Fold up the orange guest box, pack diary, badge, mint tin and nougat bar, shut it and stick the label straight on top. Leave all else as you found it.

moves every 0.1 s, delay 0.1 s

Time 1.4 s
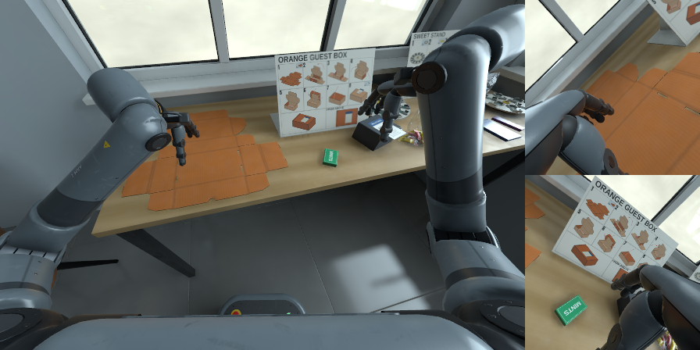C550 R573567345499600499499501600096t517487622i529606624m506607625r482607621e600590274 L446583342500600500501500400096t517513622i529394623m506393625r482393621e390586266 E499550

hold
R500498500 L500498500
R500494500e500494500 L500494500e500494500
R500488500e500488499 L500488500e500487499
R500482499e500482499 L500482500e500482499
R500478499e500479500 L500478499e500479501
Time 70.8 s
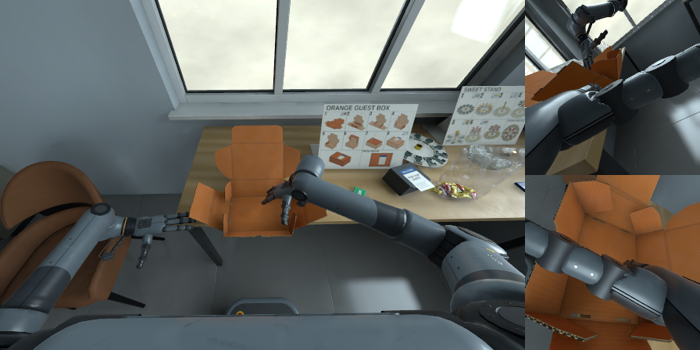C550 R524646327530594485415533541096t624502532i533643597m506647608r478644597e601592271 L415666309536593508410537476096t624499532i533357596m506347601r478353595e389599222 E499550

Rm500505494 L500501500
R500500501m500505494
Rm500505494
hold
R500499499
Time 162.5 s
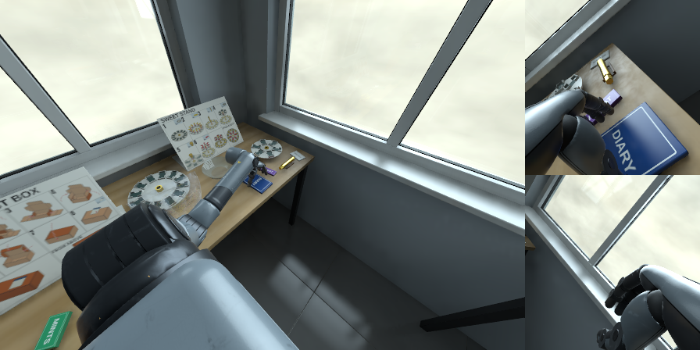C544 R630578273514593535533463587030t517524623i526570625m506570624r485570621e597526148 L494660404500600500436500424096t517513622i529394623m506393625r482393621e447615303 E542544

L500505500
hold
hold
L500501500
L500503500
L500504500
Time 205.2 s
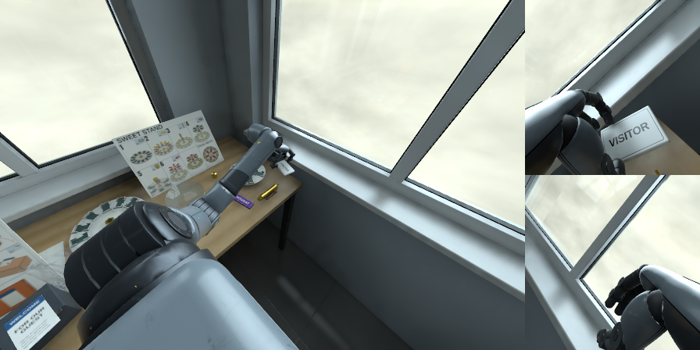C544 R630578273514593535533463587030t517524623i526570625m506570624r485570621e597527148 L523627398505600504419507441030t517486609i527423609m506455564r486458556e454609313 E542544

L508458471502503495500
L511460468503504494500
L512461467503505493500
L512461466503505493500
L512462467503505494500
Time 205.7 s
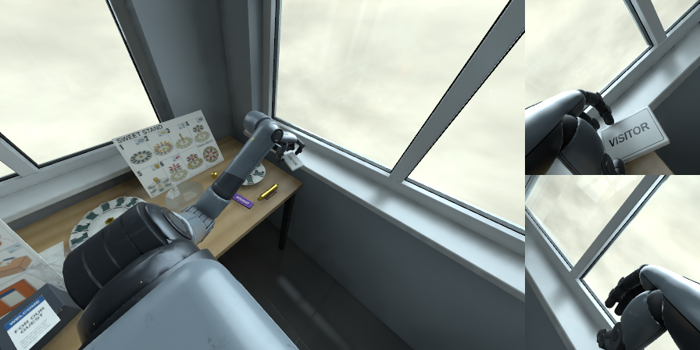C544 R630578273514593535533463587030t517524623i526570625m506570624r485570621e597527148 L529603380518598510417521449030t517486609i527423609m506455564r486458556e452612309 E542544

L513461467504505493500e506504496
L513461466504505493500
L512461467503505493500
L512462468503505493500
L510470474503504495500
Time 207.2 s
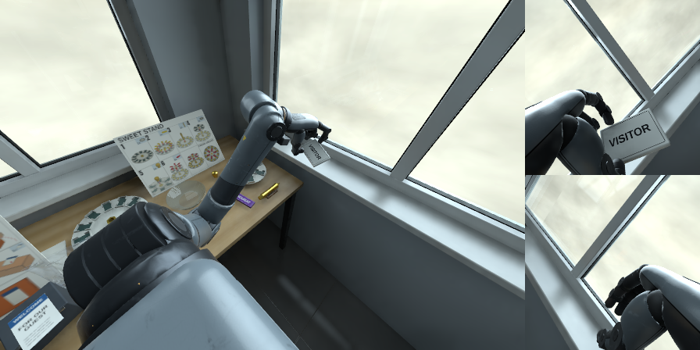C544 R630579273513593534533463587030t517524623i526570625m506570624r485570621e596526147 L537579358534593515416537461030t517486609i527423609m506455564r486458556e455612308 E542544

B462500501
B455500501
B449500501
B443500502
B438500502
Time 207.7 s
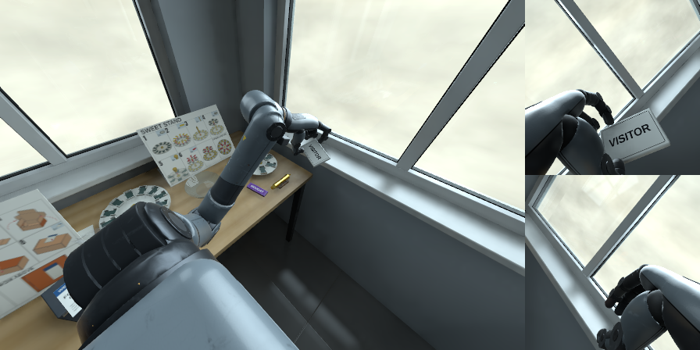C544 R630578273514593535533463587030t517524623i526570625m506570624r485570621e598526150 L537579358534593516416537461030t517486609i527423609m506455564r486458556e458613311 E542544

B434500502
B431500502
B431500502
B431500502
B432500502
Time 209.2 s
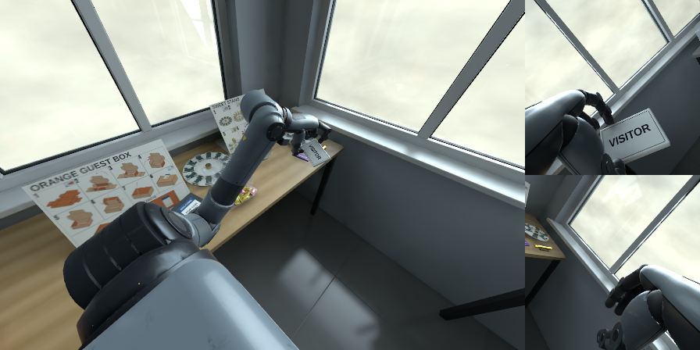C544 R630578273514593535533462587030t517524623i526570625m506570624r485570621e597527149 L538578358534593516416538461030t517486609i527423609m506455564r486458556e457613310 E542544

hold
hold
hold
hold
hold
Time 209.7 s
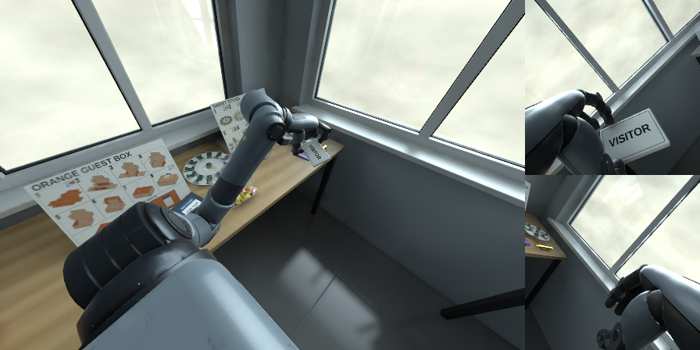C544 R630578273514593535533463587030t517524623i526570625m506570624r485570621e597527148 L538578358534593516416538461030t517486609i527423609m506455564r486458556e456613309 E542544

hold
hold
hold
B500500504
Lt502492498i499508498 B500500511
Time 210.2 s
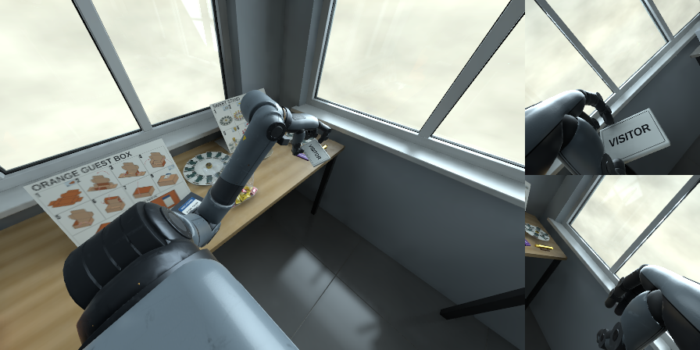C544 R630578273514593535533463587030t517524623i526570625m506570624r485570621e596527148 L538578358534593516416537461030t517486609i527423609m506455564r486458556e456613309 E542544

B500500520
R499500501 L499500501 B500500529
R499500502 B500500537
B500500544
L499500500 B500500550
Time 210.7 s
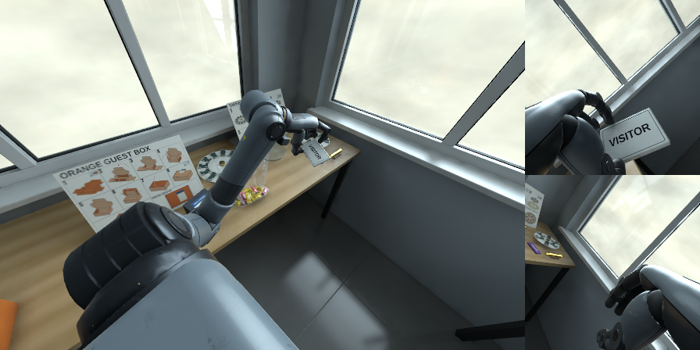C544 R630578273514593535533463587030t517524623i526570625m506570624r485570621e597527148 L537578358534593516416537461030t517486609i527422609m506455564r486458556e456613309 E542544

B500500556
L499500500 B500500562
R499500501 B500500567
L499500501 B500500572
B500500576
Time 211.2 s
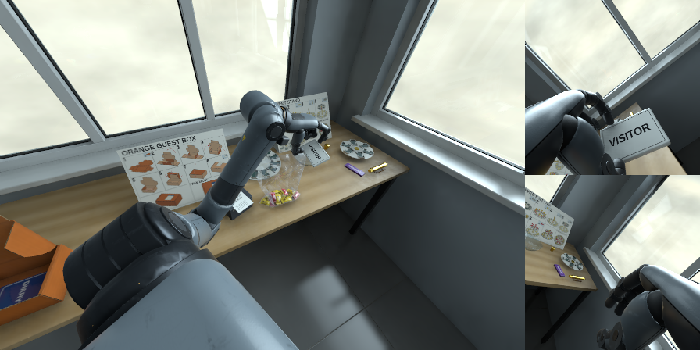C544 R630578273514593535533463587030t517524623i526570625m506570624r485570621e595527145 L537578358534593516416537461030t517486609i527422609m506455564r486458556e458613310 E542544

L499499500 B500500580
B500500581
B500500582
B500500582
R500499500 B500500583
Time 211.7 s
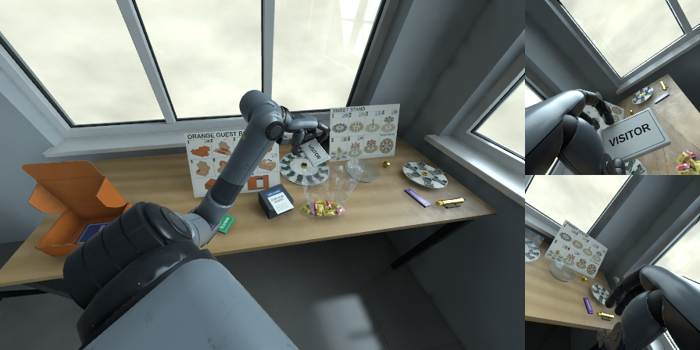C544 R630578273514593535533463587030t517524623i526570625m506570624r485570621e597527148 L537578358534593516416537461030t517486609i527422609m506455564r486458556e456613309 E542544

L499500500 B500500582
B500500580
B500500577
B500500573
B500500568
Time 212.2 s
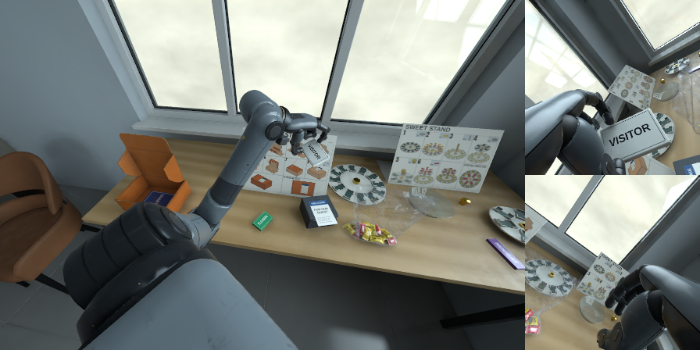C544 R630578273514593535533463587030t517524623i526570625m506570624r485570621e595527145 L537578358534593516416538461030t517486609i527422609m506455564r486458556e458613310 E542544

B500500562
R500500499 L501500499 B500500556
B500500550
B500500543
B500500536
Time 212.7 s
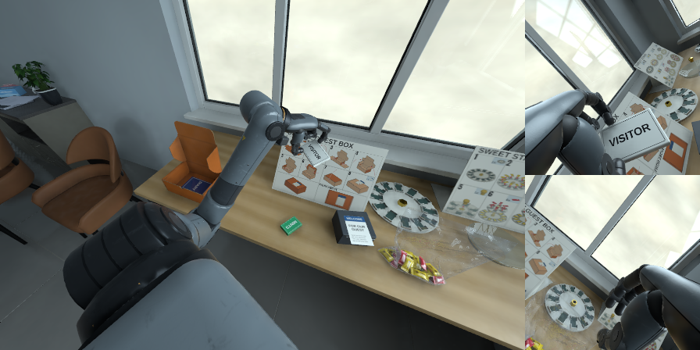C544 R630578273514593535533463587030t517524623i526570625m506570624r485570621e596527147 L537578358534593516416538461030t517486609i527422609m506455564r486458556e457613309 E542544

R500500499 B500500528
L501499499 B500500519
R501500498 B500500511
hold
L501500499
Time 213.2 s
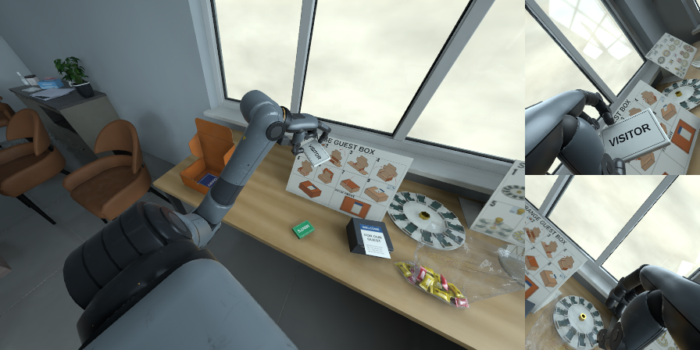C544 R630578273514593535533463587030t517524623i526570625m506570624r485570621e597527148 L537578358534593516416538461030t517486609i527422609m506455564r486458556e456613309 E542544

hold
hold
hold
L488504503499498501500
L475508506499496501500
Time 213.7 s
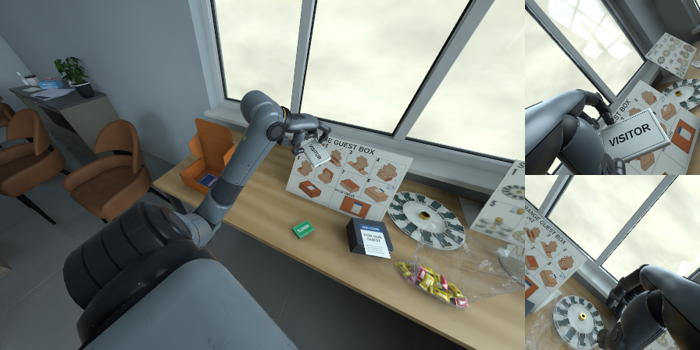C544 R630578273514593535533463587030t517524623i526570625m506570624r485570621e597527148 L534580359533593516417536459030t518486609i527422609m506455564r486458556e455613308 E542544

L461513509498493502500
L451517512497491503500
L447518513496491503500
L446519513496491503500
L446519513497490503500e482505479
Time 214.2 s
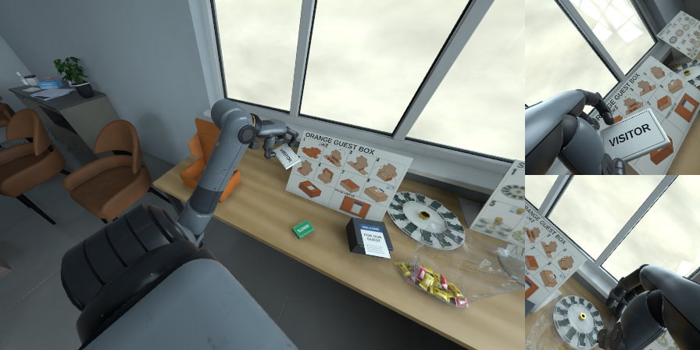C544 R630578273514593535533463587030t517524623i526570625m506570624r485570621e597527148 L510588365527595515422531445030t518486609i527422609m506455564r486458556e443616298 E542544

R500500500 L446519513497490504500e485504480
L447518513496491504500
L447518514496491503500
L447519514497490503500
L447519513497490504500
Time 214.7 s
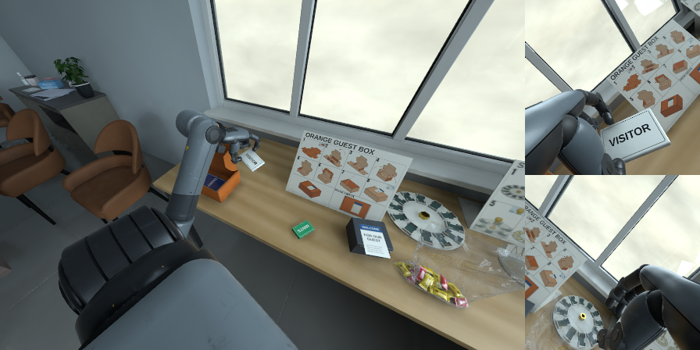C544 R630578273514593535533463587030t517524623i526570625m506570624r485570621e597527148 L478599373518597513433522429030t518486609i527422609m506455564r486458556e434618288 E542544

L446519513497490504500
L446519513497490504500
L447519513497491504500
L447519514497491503500
L447519514496490503500e492496499
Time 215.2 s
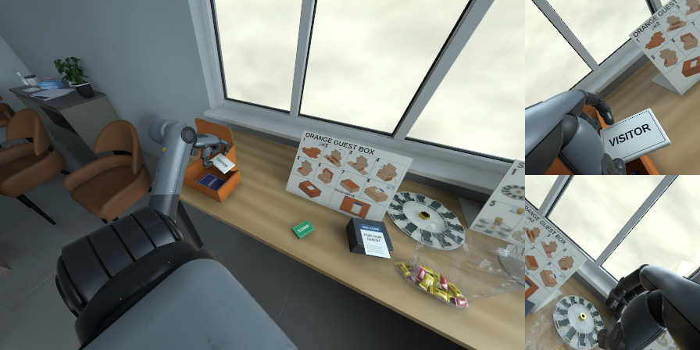C544 R630578273514593535533463587030t517524623i526570625m506570624r485570621e597527148 L448610381511599509446514417030t518486609i527422609m506455564r486458556e427616284 E542544

L448518513497490504500
L448518513497491504500
L447519513497491503500
L451522512497491503500
L458526511498492503500
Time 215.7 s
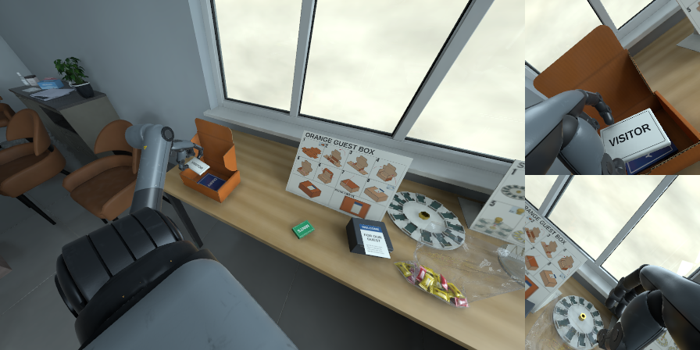C544 R630578273514593535533463587030t517524623i526570625m506570624r485570621e597527148 L422620387505600505459506409030t518486609i527422609m506455564r486458556e422612285 E542544

L478533513499495503500
L498536518
L512527531
L518517542
L517523538
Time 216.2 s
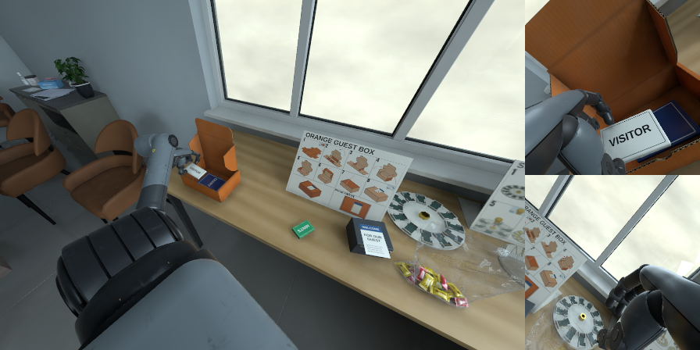C544 R630578273514593535533463587030t517524623i526570625m506570624r485570621e597527148 L420635401502600503463504407030t518486609i527422609m506455564r486458556e425610294 E542544

L513535526
L508547514
L504552505
L503543501
L503527501
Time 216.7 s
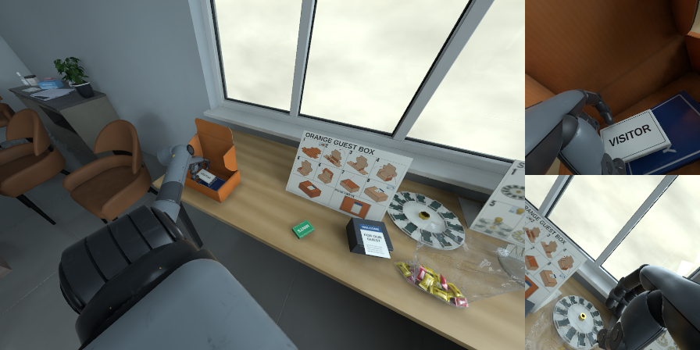C544 R630578273514593535533463587030t517524623i526570625m506570624r485570621e597527148 L423659408502600503463504407030t518486609i527422609m506455564r486458556e431611299 E542544

L502516500
L502510499
L502506500
hold
hold
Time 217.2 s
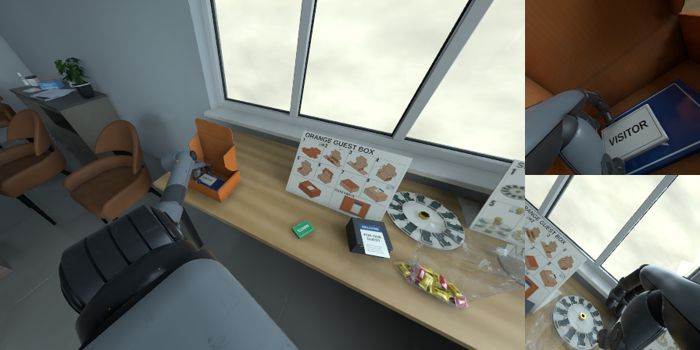C544 R630578273514593535533462587030t517524623i526570625m506570624r485570621e597527149 L423662409502600504463504407030t517485608i527422610m506455564r486458556e431611300 E542544

L501503500t501494500i499507498
L501501500t500498500i500502499
L501499500t500501500i500499501
L501498500t500502501i500498502
L501496500t500503503i500497504
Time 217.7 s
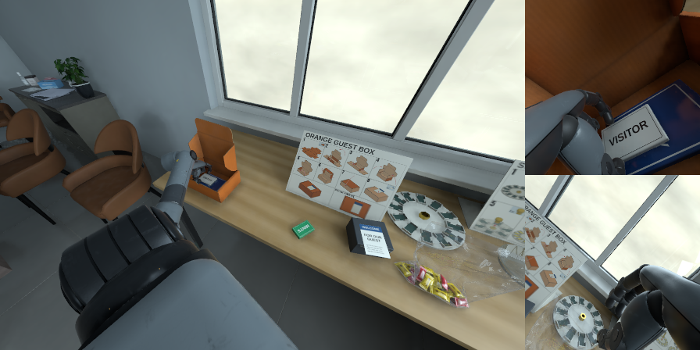C544 R630578273514593535533463587030t517524623i526570625m506570624r485570621e597527148 L423661408502600504463504407031t517486608i527421611m506455564r486458556e431611299 E542544

L501493499t500506507i500495508m500501503r500501503
L500491499t500505507i500495506m500501507r500502506
R500500500 L500488499i500497504m500502507r500502507
L501476498t500502503m500500506r500501506e499500499
L502463496m500500505r500500504
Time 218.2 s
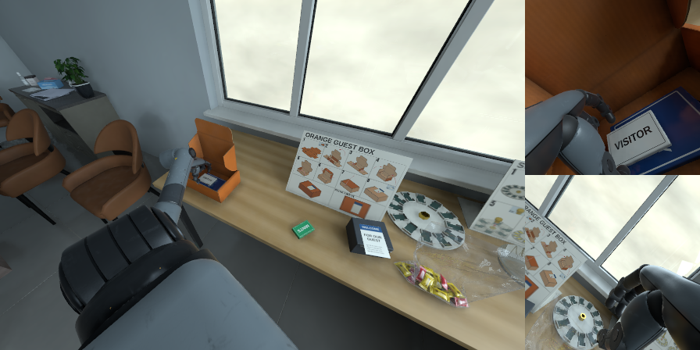C544 R630578273514593535533463587030t517524623i526570625m506570624r485570621e597527148 L424652408502600504463505407040t517492617i527415618m506457572r487460564e431611298 E542544

L503458494r500500503
L502459491
L499467485
L496476477
L492487468
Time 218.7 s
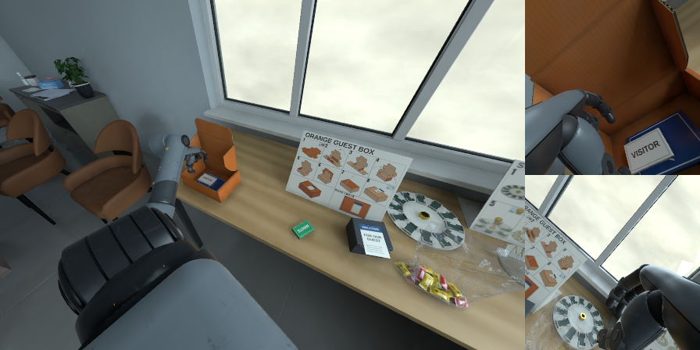C544 R630578273514593535533463587030t517524623i526570625m506570624r485570621e597527148 L423634399502600504463505407040t517493617i527415618m506457574r487460566e426612293 E542544

L490493464
L490496467
L493498476
L497500488
hold
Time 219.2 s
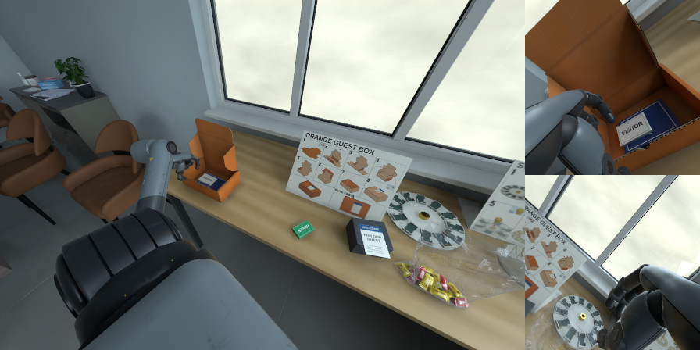C544 R630578273514593535533463587030t517524623i526570625m506570624r485570621e597527148 L420633386502600504463505407040t517493617i527415618m506457574r487460566e424615281 E542544

hold
hold
hold
Lt500502502i500497503m500500505r500500501
Lt500508505i501490506m500497521r500502513
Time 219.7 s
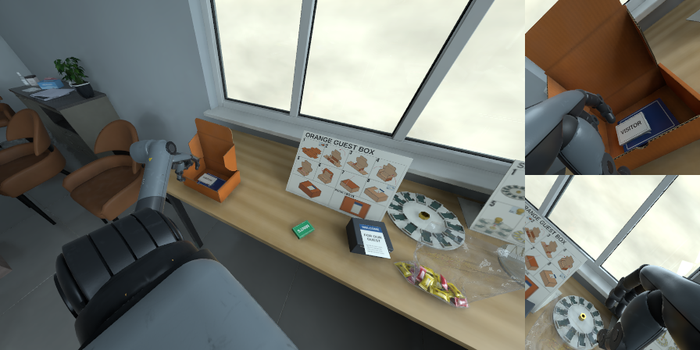C544 R630578273514593535533463587030t517524623i526570625m506570624r485570621e597527148 L420633386502600504463504407042t517494618i527413620m506457577r487460567e424615281 E542544

Lt500515505i501484505m500476541r500489539
Lt500516503i501487503m500444544r497453553
Li501489500m500446529r495435541
Lm500460510r496450518
Lt500503499m500481500r497471500
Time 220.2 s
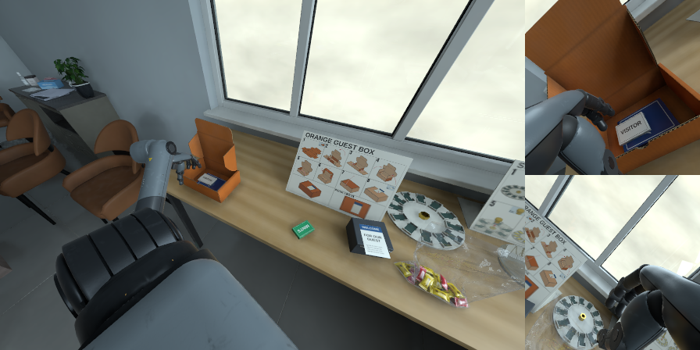C544 R630578273514593535533463587030t517524623i526570625m506570624r485570621e597527148 L420633386502600504463504407096t517511622i529394624m506402625r483405623e424614281 E542544

Lr499488498
L502500499t500499500i500503501m500499499r500496498
L511496494500502500500t500498501r500500499
L522492488500505500500m500502500
L536487480499508500500
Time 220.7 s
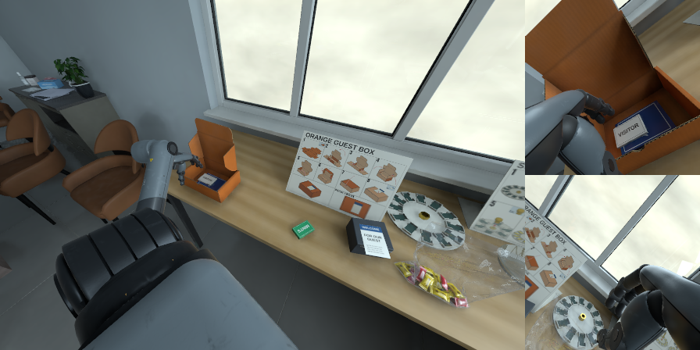C544 R630578273514593535533463587030t517524623i526570625m506570624r485570621e597527148 L424631384502600504460504409096t517511622i529396624m506396624r482396621e425615279 E542544

L547483475499510500500e508507489
L550481473499511500500
L551481473499511500500
L551482473499511500500
L551485473499512500500
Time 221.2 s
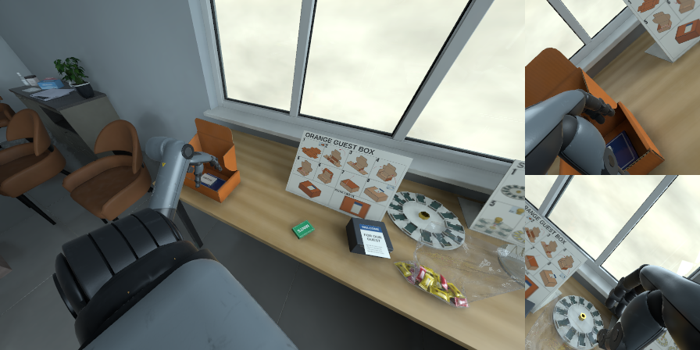C544 R630578273514593535533463587030t517524623i526570625m506570624r485570621e597527148 L451621369502600503443503418096t517510623i529397624m506396625r482396621e428618273 E542544

L552491475499511500500
L554498477499509500500
L554507480499508500500
L555514482499508500500e514507495
L554518482499507500500e515507495
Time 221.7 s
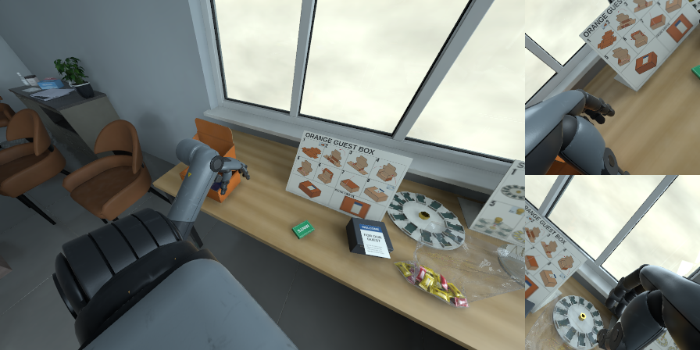C544 R630578273514593535533463587030t517524623i526570625m506570624r485570621e597527148 L480622357501600501429502429096t517510623i529397624m506396625r482396621e433621271 E542544

L555519482500507499500e515507495
L555518482500507499500
L555519482500507500500
L554519482500507500500
L555519482500507500500
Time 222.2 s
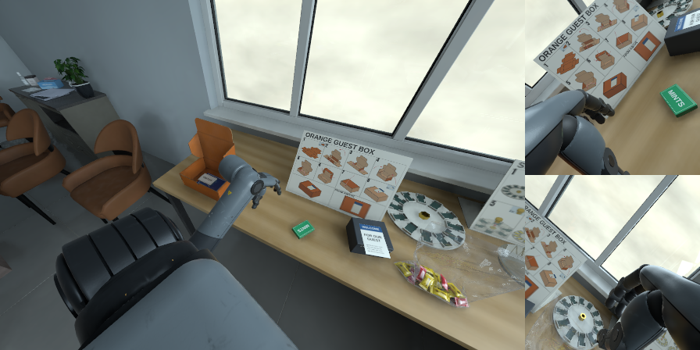C544 R630578273514593535533463587030t517524623i526570625m506570624r485570621e597527148 L513633346501600501420501440096t517510623i529397624m506396625r482396621e441624270 E542544

L554519482500507500500
L553518482499507500500
L545515485500506499500e511501512
L534512489500504499500e504499513
L525514492500503499500
